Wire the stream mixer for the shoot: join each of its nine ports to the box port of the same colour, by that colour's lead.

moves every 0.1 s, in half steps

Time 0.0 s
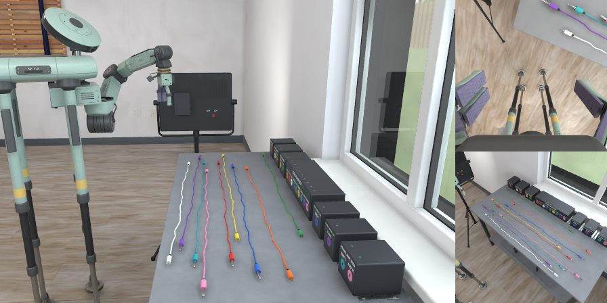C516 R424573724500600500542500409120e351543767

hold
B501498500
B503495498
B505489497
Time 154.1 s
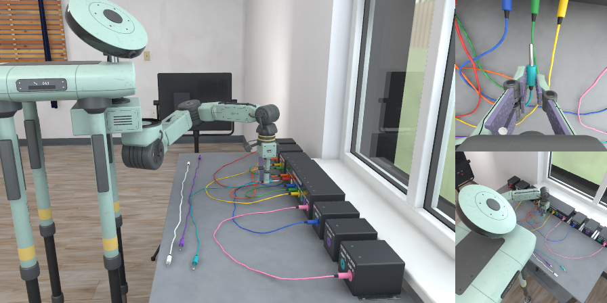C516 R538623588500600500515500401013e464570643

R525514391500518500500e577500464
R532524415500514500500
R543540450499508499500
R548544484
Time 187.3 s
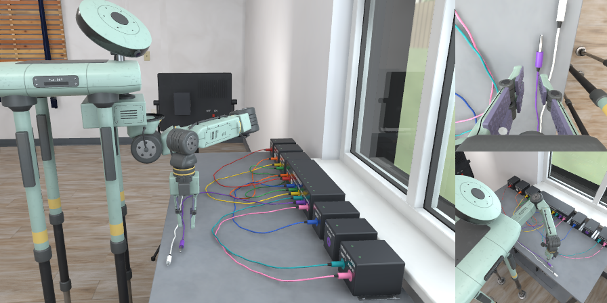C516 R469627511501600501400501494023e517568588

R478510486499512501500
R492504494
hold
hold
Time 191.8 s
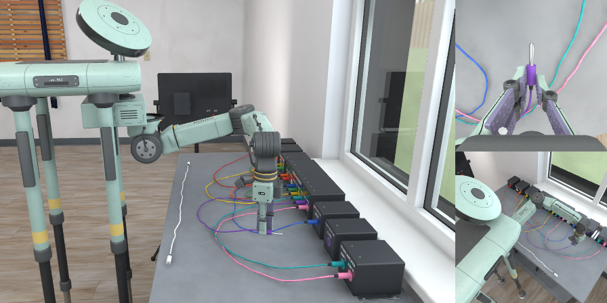C516 R529625498499600501473500404013e516565588

R567496488500462500500e500500477
R565498489499462499500e500500477
R564502488499462499500e500502475
R561510491499464499500
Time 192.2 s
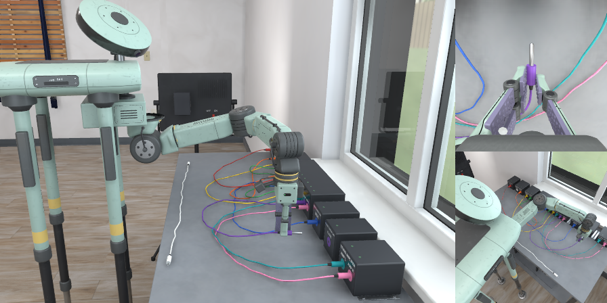C516 R543625495499600500500500400013e516566583

R557526495500478497500
R557540501
R552538502
R541522502
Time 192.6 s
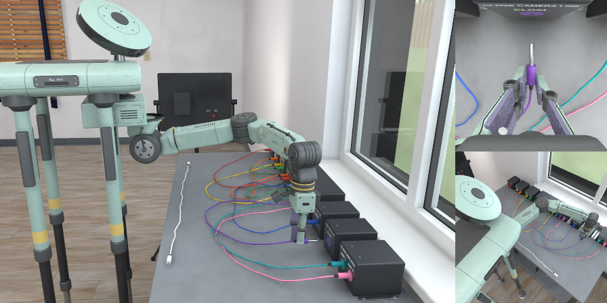C516 R554632495500600500507500400013e517571578

R523508500
R508502500
hold
hold
R513498502
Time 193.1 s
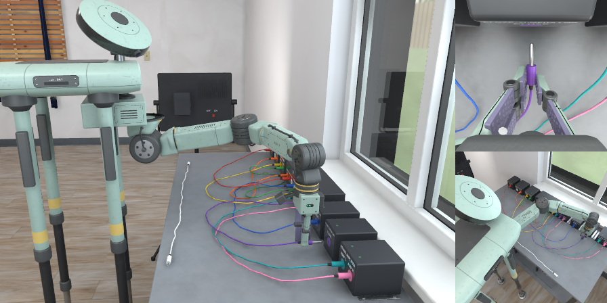C516 R556632495500600500507500400013e517572577

R525498503
R528500503499500501500e500498486
R524502502
R525500500
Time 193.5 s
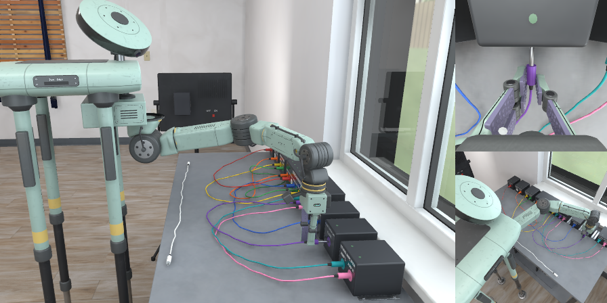C516 R561632496499600500507500400013e517572575

R527500502
R530500502
R531500503
R535500502
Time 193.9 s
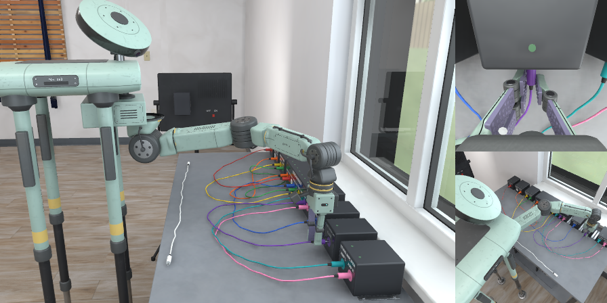C516 R566632496498600500507500400013e517573572

R535500502
R530500502
hold
hold
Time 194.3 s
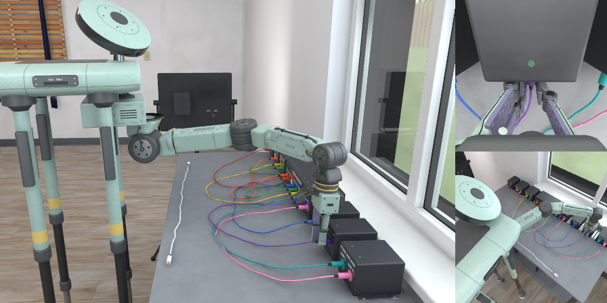C516 R568632496497600500507500400013e516574569

R506500500
R497500500
R496498501
hold
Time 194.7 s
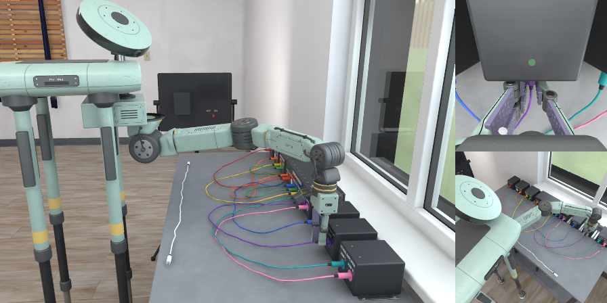C516 R568632496500600499507499400013e517574571

hold
R497498500500500500510
hold
hold
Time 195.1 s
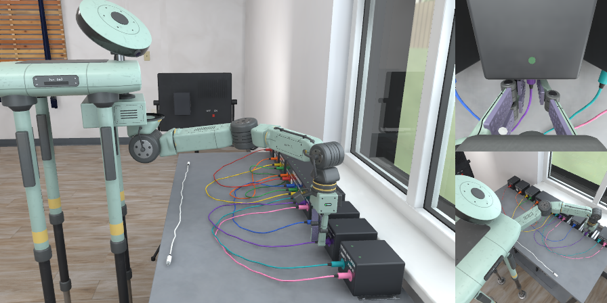C516 R568632496500600499506499400022e517574571

hold
R500496500
R493476499
R482456498500502500500e496468504
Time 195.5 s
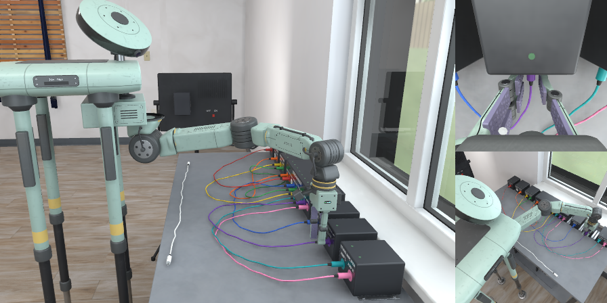C516 R567629496500600499506499400023e517573572

R458450497501512499500e496462516
R435458497503526500500
R418474494501536501500
R415490494499538501500
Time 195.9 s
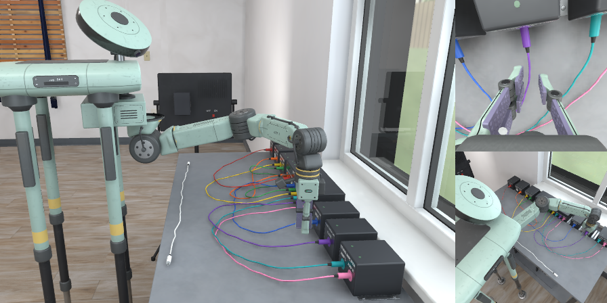C516 R553622495500600500488500401023e516567576

R410500493499540501500e501490530
R408502492501540501500e498490521
R408504492501540501500e498492516
R408504489501540501500e498496513
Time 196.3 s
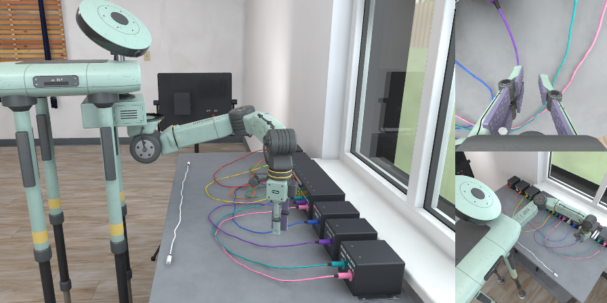C516 R535622494500600500461500408023e516565582

R410502491500540503500e500498506
R408502492500540503500e500498503
R411502492501538501500
R411502492500538500500
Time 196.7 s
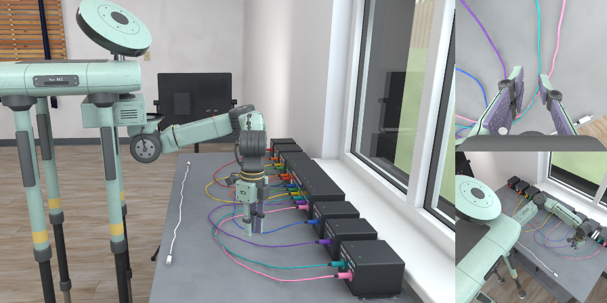C516 R516622492500600500436500423023e516564582

R410502491499540501500
R411504492500540503500e499500484
R410502491501540501500e497496477
R408502492501538501500e496494473
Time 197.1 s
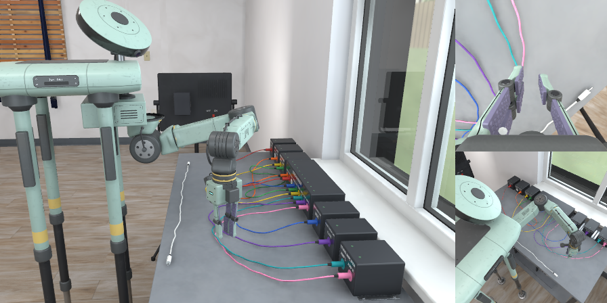C516 R497623490500600500417500444023e516564579

R410502491500538500500
R411504492500538500500
R411506492500540500500
R411508492500540503500e493504456
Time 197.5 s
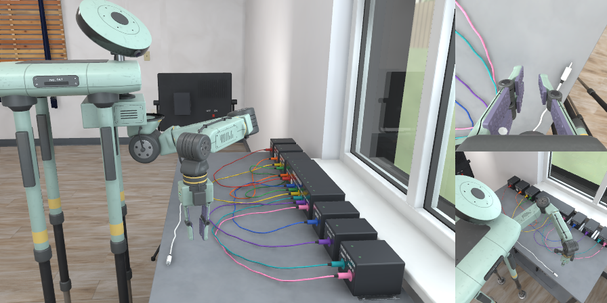C516 R478624489501600500405501469023e515565572

R414512492500538503500e492504455
R418518494501536501500e493508456
R431520495500532500500e492510457
R448516495500524500500
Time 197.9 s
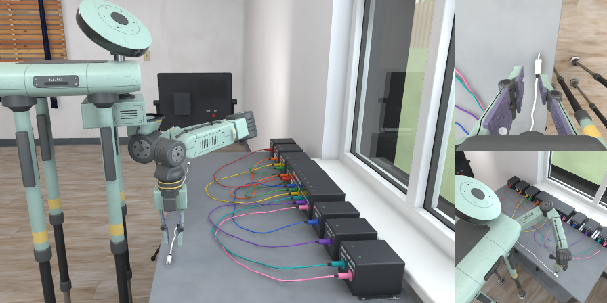C516 R463627487501600500400501493023e513566563

R472508497
R490504498499504501500
hold
hold
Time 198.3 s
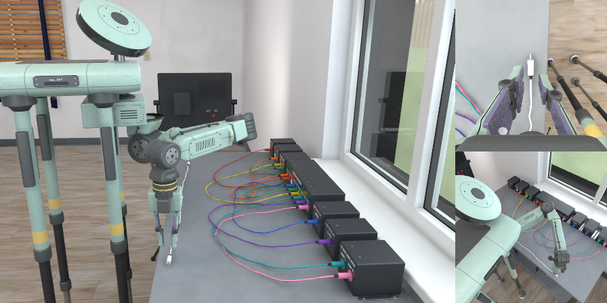C516 R461628487500600500400500497023e513567561

hold
hold
hold
R501500499
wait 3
R500514503
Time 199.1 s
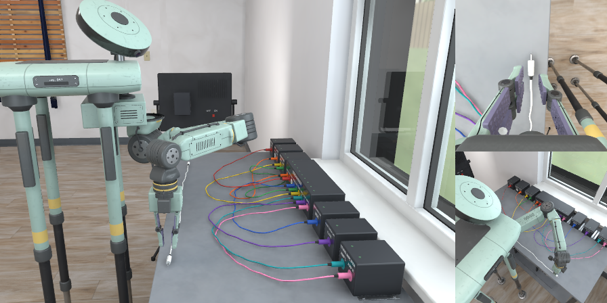C516 R461628487500600500400500496023e513567561

R500532508
R500544508
R500546508
R500542506e501514499
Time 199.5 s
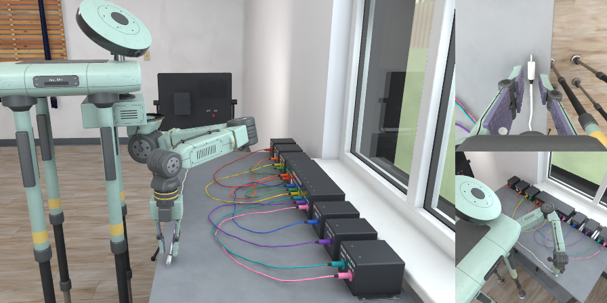C516 R461636488500600500400500496023e514571561

R500536503
R500520500
hold
hold
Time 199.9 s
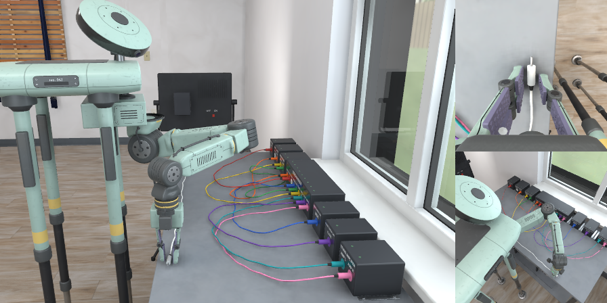C516 R461641489500600500400500496023e514572561

hold
R500500500500500500477
hold
hold
hold
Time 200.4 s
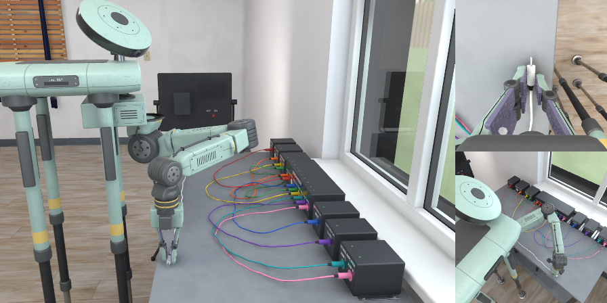C516 R461641489500600500400500496012e514572561

hold
hold
hold
hold
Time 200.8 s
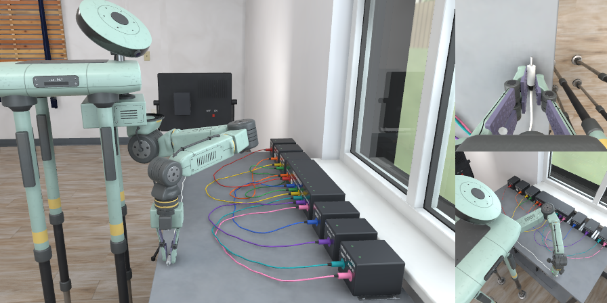C516 R461641489500600500400500496011e514572561

hold
hold
R500486500
R501462501
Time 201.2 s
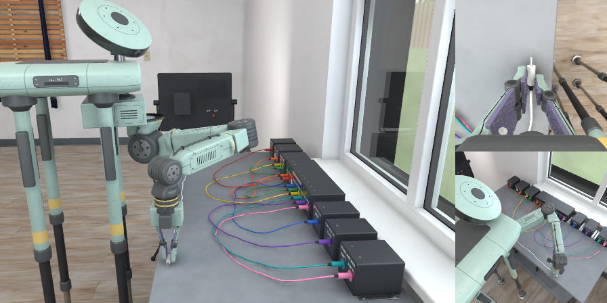C516 R461639489500600500400500496011e514572561

R510442510501494499500
R522434523503486500500
R538446536501476501500e505468557
R550466549500468500500e509476578
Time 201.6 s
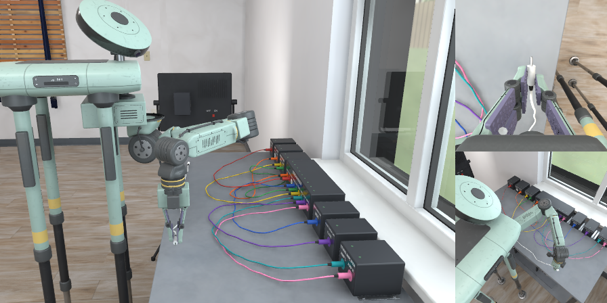C516 R466627494500600500401500484011e515566568

R557484556500462500500e508486585
R562490560500460500500e505490591
R563492561501460501500
R560492561503460500500
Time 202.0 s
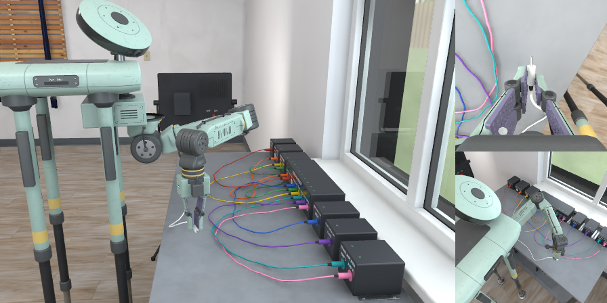C516 R477625505500600500408499461011e516564587

R562492563501460499500
R563492561501460499500
R562494560500460500500e482494582
R563492561500460500500e478492583
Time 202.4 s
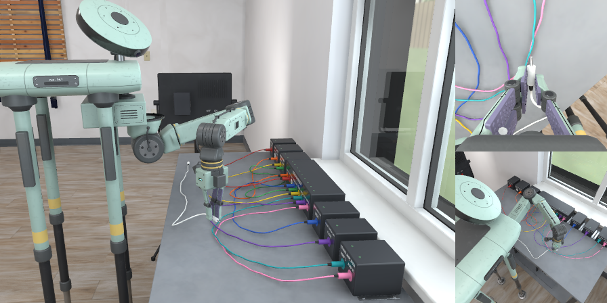C516 R490623517500600500423500436011e514564605

R563492561500460500500e475494578
R563492561501460499500
R562492560503460500500
R563492561500460500500
